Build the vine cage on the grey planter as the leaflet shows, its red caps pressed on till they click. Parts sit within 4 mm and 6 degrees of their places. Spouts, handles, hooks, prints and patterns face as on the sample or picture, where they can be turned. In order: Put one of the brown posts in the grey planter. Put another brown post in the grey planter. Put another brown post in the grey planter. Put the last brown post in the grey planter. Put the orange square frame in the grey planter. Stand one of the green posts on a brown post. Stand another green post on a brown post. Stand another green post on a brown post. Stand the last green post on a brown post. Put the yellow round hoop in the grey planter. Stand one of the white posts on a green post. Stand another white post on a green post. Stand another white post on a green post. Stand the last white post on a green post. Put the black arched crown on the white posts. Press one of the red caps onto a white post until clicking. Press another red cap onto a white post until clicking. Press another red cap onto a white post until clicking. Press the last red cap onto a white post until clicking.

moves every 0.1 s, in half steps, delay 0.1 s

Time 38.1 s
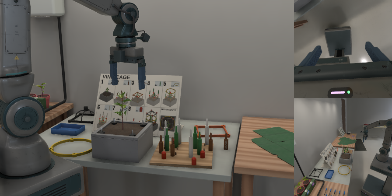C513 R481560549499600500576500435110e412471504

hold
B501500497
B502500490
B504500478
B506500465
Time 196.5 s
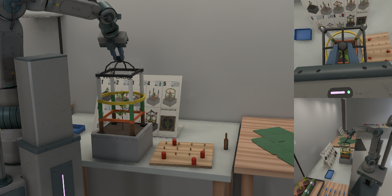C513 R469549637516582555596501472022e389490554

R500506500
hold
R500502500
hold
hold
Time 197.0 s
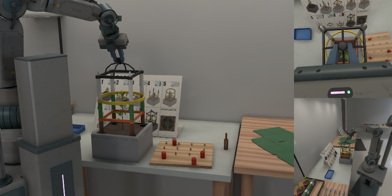C513 R469551637515582554596501472022e389490555

R500502500500500500520
hold
hold
hold
R500490500
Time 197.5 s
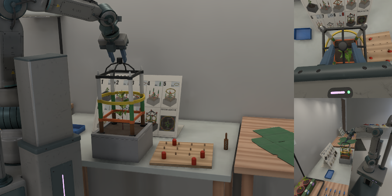C513 R469551637515583554596501472042e389490555

R500476500
R495456511493500500500
R481438531483500503500
R463438562471500507494
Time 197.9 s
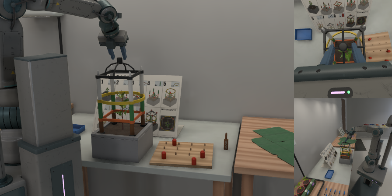C513 R469547637515583553596501472042e389490555

R445458588460500512500
R432482604454502514500
R427498607452502513500
R424508601455500513500
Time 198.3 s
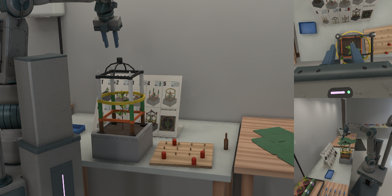C513 R460537653509595531596501471036e389490577

R424514591459500513500
R436518573469500510500
R457520548482500505500
R480514523
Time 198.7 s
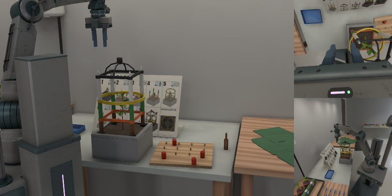C513 R445539672501600503596500471036e388498605

R493506507
hold
hold
hold
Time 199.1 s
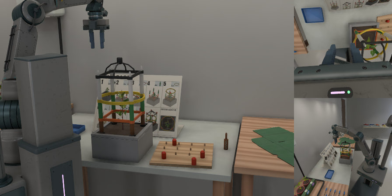C513 R442541675500600500596500470036e388500608

B497500496
B487500485
B473501467
B458502448
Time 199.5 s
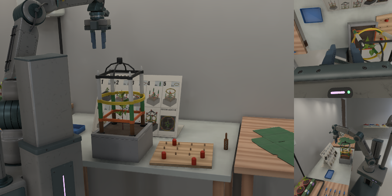C513 R446541672500600500595500469036e390500607

R506498495 B447503434
R505500496 B441504429
B439504426
R501500498500502500500 B440504428
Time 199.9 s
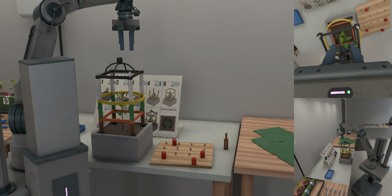C513 R477541648500600500589500454036e412500592

B446504435
R497498501 B455503446
B468502463
B483501483
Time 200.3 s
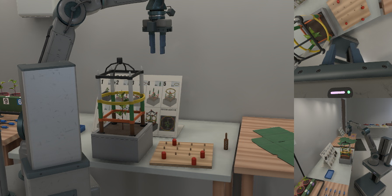C513 R511541610500600500577500436036e434500571

R495500504500498500500
R495502507
hold
R501500498
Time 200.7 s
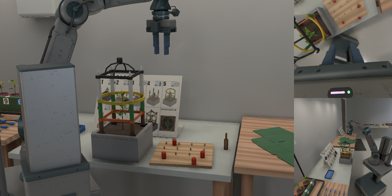C513 R513541607500600500577500436036e437500566

hold
hold
R500514500 B500500500
R501534498
R498566499501498498500
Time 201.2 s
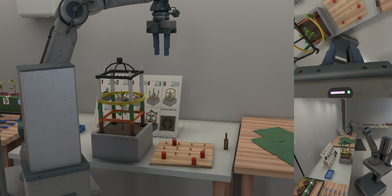C513 R513543607500600500577500436036e436500566

R498594499502496497500
R498616499504492498500
R501626498505492496500
R503630499505492496500
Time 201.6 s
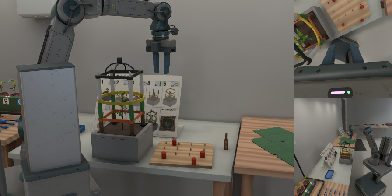C513 R512563607501600502579500439036e434499565

R500630500506490495500
R500632500506490495500
R500632500505492496500
R500630500505492496500
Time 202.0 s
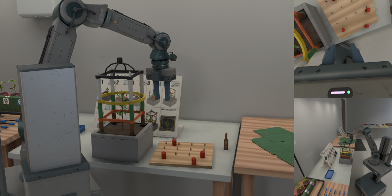C513 R512587607504600506582500443036e435500568

R501630503507490497500
R501630503508490496500
R502630501506492495500e542538538
R500622500505494496500e545542538
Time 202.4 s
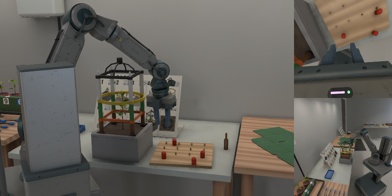C513 R513617607506599511586500449036e442506574

R499608502504494498500
R500580500
R500552500
R500522500
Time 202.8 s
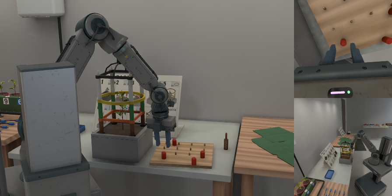C513 R513637607507599513588500452036e451514580

R500506500
hold
hold
R499508502
R499518502
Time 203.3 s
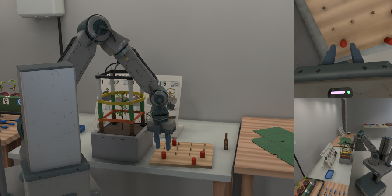C513 R513639607507599513588500452036e452515581

R499528502
R500528500
R498526499
R498520499
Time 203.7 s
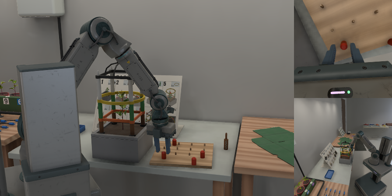C513 R512643607507599513588500452036e455517582

R500514500
R500506500
R500502500
hold
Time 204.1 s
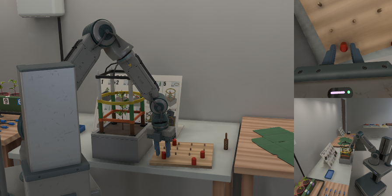C513 R512646607507599513588500452036e457519583

hold
R500500500500500500464
hold
hold
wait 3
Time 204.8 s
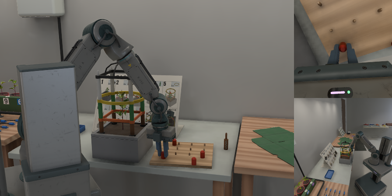C513 R512646607507599513588500452018e457519583

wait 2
R500480500
R500458500
R500432500
R500416500
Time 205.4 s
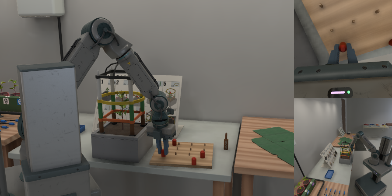C513 R512643607507599513588500452018e455517582

R500394500
R499378502
R497370508
R493372517
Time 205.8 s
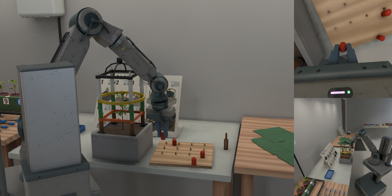C513 R512622607507599513588500452018e445508576

R490376529
R483378539
R477382547500502500500
R473386554
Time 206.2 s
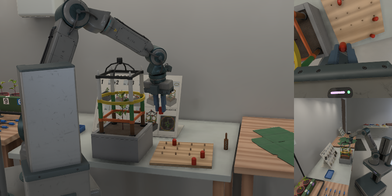C513 R510596613507599513588500452018e435501568

R467390560e471492497
R460396565
R451400568
R445406569
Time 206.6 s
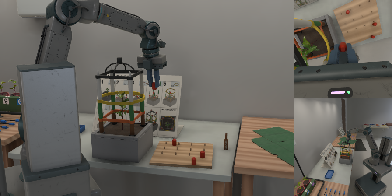C513 R505576623507599513587500451018e429499567

R439412572500502500500
R430420574
R422430572
R413442571
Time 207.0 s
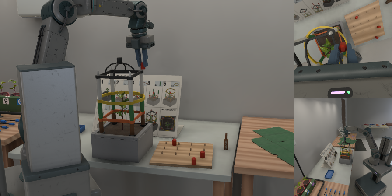C513 R492555639508599513587499450018e425499569

R401456568
R393472565
R395490552502502501500
R405508539
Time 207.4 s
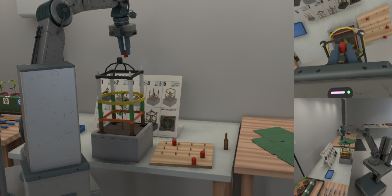C513 R473546653508599513587499451018e420501573

R433520524
R462522513
R485516504
hold
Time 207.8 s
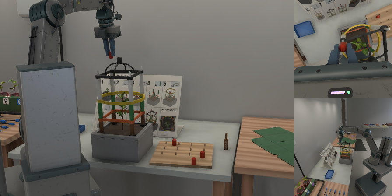C513 R458549659508599513586500450018e414500573

hold
hold
hold
hold
R504512498
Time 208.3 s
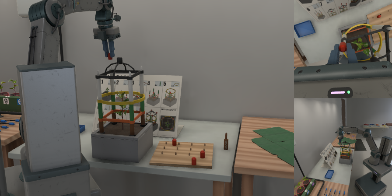C513 R458549659508599513586500450018e414500573

R507524497
R507534497
R504534498
R501534498
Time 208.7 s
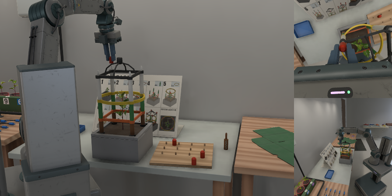C513 R459554659508599513586500450018e414500573

R500532500
R500532500
R499534502
R501534503
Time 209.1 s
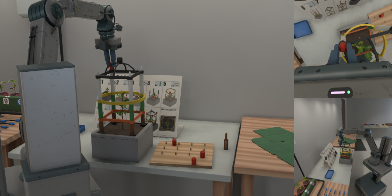C513 R459560659508599514586500450018e414500573

R501542503
R501544503
hold
hold
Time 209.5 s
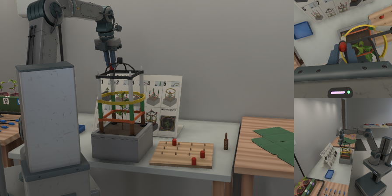C513 R459561659509598516587500450018e414500572

R501524503
R500508500
R500502500
R500502500497500501518
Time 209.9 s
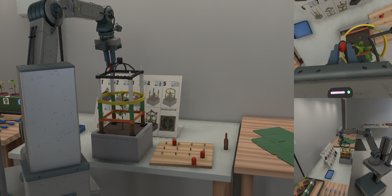C513 R459561659508599514586500450018e414500573

hold
hold
hold
hold
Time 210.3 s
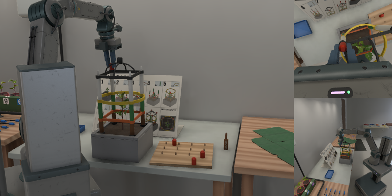C513 R459561659508599513587500450018e414500573

R500500500
R500496500
R500484500
R504468501
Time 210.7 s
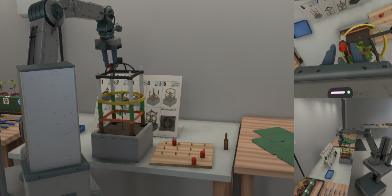C513 R459560659508599513587500450036e414500573

R524446507502496501500
R550438512503494499500
R588460517504488498500
R614492515507480497500
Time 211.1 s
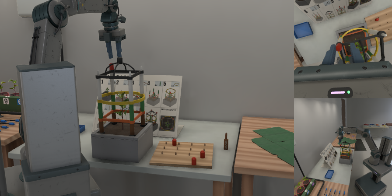C513 R463551660507599514588500452036e417501575

R629526506508476496500e557526529
R626546496511474495500e555520518
R614564489511474495500e552516509
R606576480512474496500
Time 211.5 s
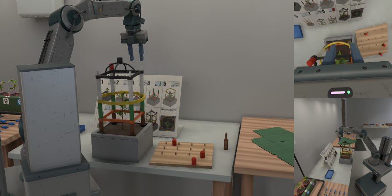C513 R490556661507597521595500468036e428506581

R597586474511474498500
R588594470511472498500
R577602468511472498500
R569606467511474498500
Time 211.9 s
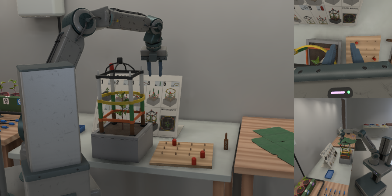C513 R507571656504596529599501484036e440509581

R559612467511474498500
R553616468511474498500
R545622470510474500500
R536622472510474500500
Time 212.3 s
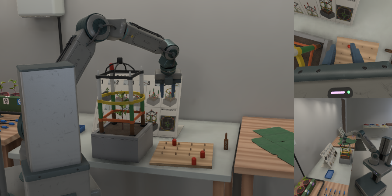C513 R521597649498593537600500505036e452514580

R526626476509476501500
R520626482509480501500e562554508
R512624489506486502500e551556513
R506612495
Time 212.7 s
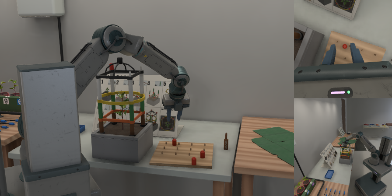C513 R526623644491590542598500521036e465523580

R501582498
R500552500501500498500
R497524501
R498508499
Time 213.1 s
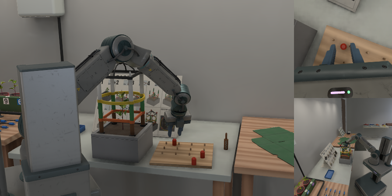C513 R527637644490590542597500522036e472532583

hold
hold
R500508500
R498518499
R498528499
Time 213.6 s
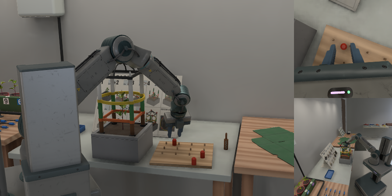C513 R526639644491590543597500522036e472532583

R499530502
R499526502
R500522500
R501514498
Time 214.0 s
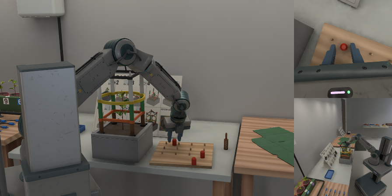C513 R526645644490590542597500523036e474535583

hold
hold
R499500502500500500464
hold
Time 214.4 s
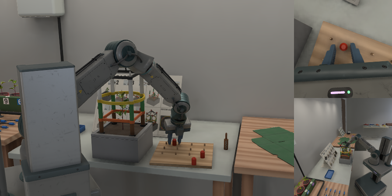C513 R526646644490590543597500522036e475536584

hold
hold
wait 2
R500486500
R499466497
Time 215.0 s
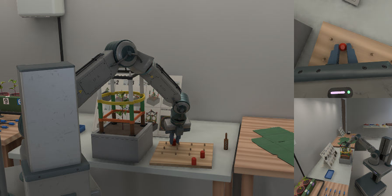C513 R526646644490590543597500522018e475537584

R498432496
R495406494
R491384492
R486374485
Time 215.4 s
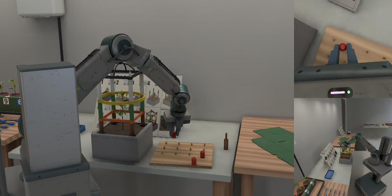C513 R526634643491590543597500522018e471529581

R479372478e444432472
R471374475499502502500e440432467
R466376472
R461378468
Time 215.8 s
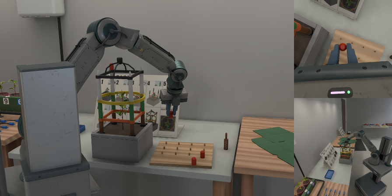C513 R523612640491590543598500522018e460515575

R453382466
R446386466500502500500
R440390464
R431394463
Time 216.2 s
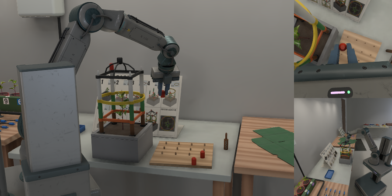C513 R514587634491590543598500521018e447503564

R426398464
R416404467497502501500
R407412470
R399420474
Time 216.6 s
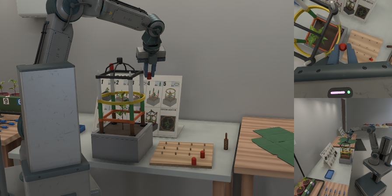C513 R498564626492590543598500519018e432493550

R393430480
R385440487500502500500
R379456497
R374470504
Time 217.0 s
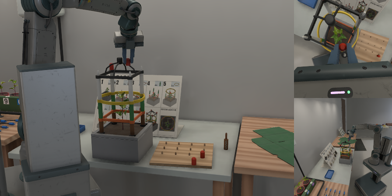C513 R476549622492590542598500518018e419489534

R382490514
R396506521501500503500
R428518521
R459522513
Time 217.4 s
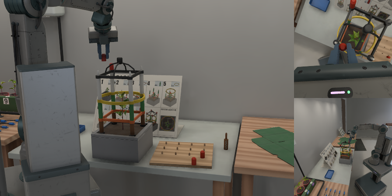C513 R452546624493590543598500518018e413489523

R484514506
hold
hold
hold
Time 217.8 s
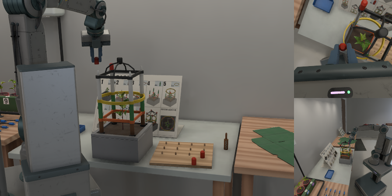C513 R447549626492590543598500518018e413489522

R503512499
R506524499
R506534499
R504536498
R501536498
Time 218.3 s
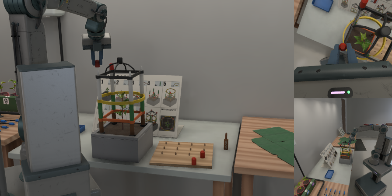C513 R447553626492590543598500518018e413489523

R500534500
R501534503
R499532504
R499532504
